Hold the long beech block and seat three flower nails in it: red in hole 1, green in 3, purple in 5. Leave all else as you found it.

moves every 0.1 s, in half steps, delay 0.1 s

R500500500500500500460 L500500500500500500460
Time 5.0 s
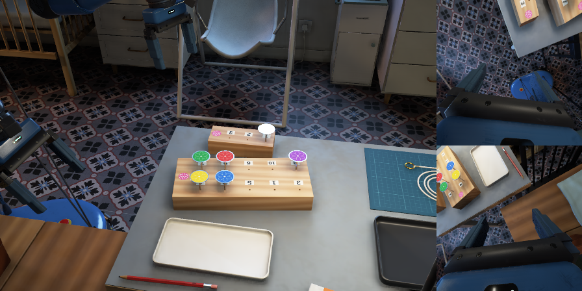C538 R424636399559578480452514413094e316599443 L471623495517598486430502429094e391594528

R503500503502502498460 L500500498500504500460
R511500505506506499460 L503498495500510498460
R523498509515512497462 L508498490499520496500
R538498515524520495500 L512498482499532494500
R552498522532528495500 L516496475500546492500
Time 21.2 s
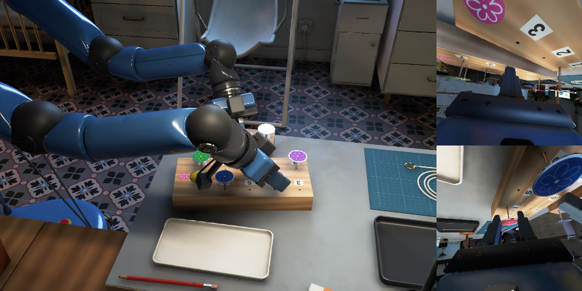C538 R524647414555577531452499588036e415612414 L509650435519566428597500526000e426626509

hold
hold
R500496500
R498486500
R498470500
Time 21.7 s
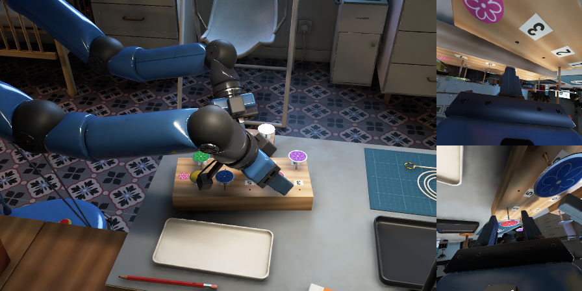C538 R524647414555578531452499588051e415612414 L509650435519566428597500526000e426626509

R498452502
R484448509500504500500
R461464518500512500500
R443482526500520500500
R429492531500524500500
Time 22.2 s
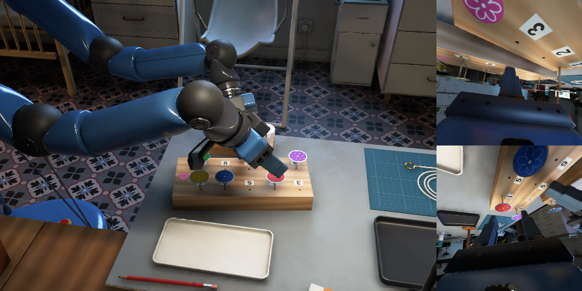C538 R518636416557578527458499591051e411621418 L509650435519566428597500526000e426626509

R418498537500526500500
R413502540500526500500
R416504539500526500500
R427504533500524502500
R441502528500520502500
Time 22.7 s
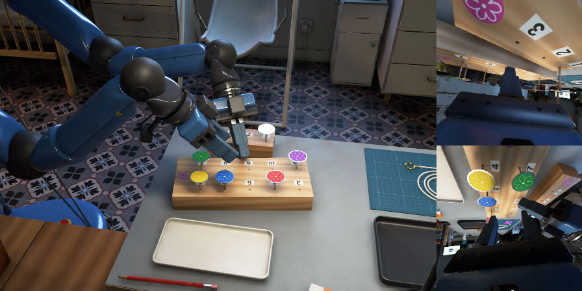C538 R496635426562577512481500598051e396640427 L509650435519566428597500526000e426625509

R459502520500514500500
R475504511500508500500
R489502506
hold
hold
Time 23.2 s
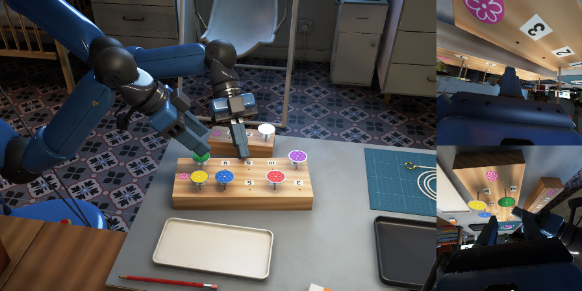C538 R488635430563577506490500600051e392644430 L509650435519566428597500526000e426625509

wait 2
R500512500
R500524500
R500538498
R502548498
R502542500
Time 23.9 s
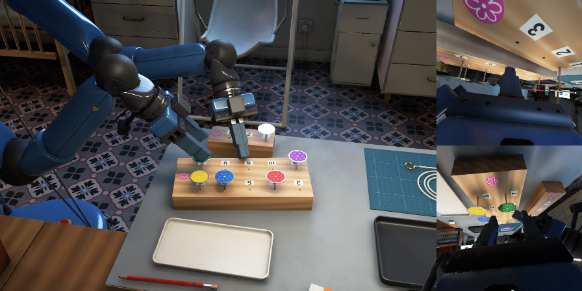C538 R488642430563577506490500599051e389647430 L509650435519566428597500526000e426626509

R500528500
R500514500
hold
hold
R500500500500500500460
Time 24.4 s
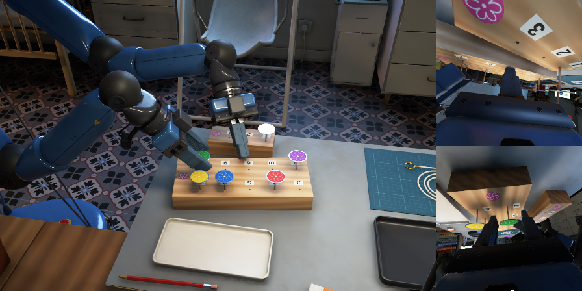C538 R488647430563577506490500599051e387648431 L509650435519566428597500526000e426626509

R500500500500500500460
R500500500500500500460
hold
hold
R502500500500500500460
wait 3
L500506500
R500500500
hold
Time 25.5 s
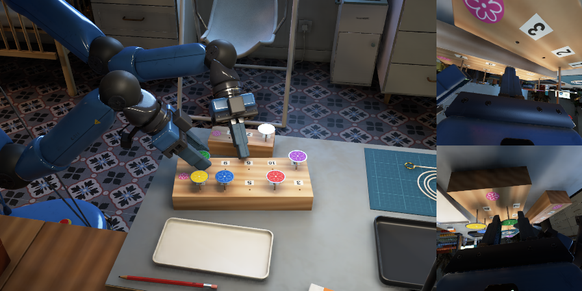C538 R488647430563577506490500599037e387648431 L509650435519566428597500526000e426625509

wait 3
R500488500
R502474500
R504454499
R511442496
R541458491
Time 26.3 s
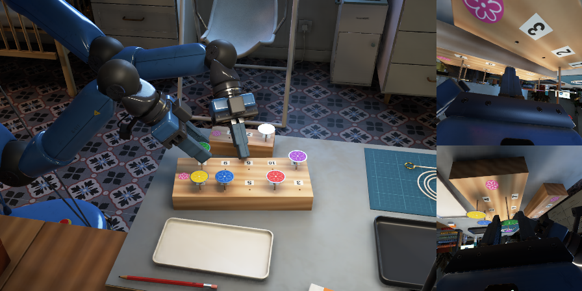C538 R489638430563577506490500599038e392645430 L509650435519566428597500526000e426625509

R573482484
R593494478
R602498475
R603500478
R599500477
